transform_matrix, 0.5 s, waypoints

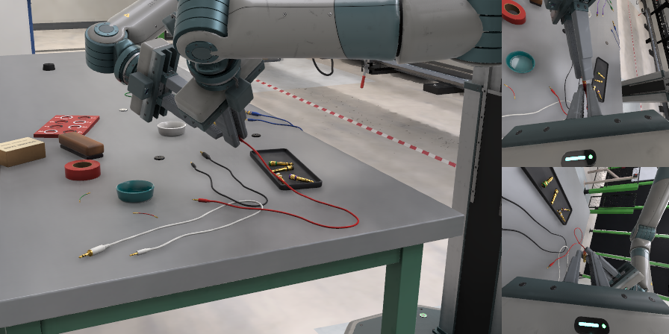R 662 129 117, -47 80 -37, -10 37 92, 20. L 648 164 106, -41 -57 -71, -78 -18 59, 7. Base. Camera 1053 1083 387, -40 -86 -32, -91 42 1
right matrix: -0.878 -0.097 -0.469 0.662 -0.469 0.370 0.802 0.129 0.096 0.924 -0.370 0.117; gripper: 0.020
left matrix: 0.467 -0.784 -0.409 0.648 -0.801 -0.178 -0.572 0.164 0.376 0.595 -0.711 0.106; gripper: 0.007
base: 0.000 0.000 0.000

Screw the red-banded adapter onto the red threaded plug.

right matrix: -0.878 -0.102 -0.468 0.668 -0.471 0.362 0.804 0.118 0.088 0.927 -0.366 0.121
left matrix: 0.466 -0.784 -0.409 0.648 -0.801 -0.178 -0.572 0.164 0.376 0.594 -0.711 0.106; gripper: 0.000
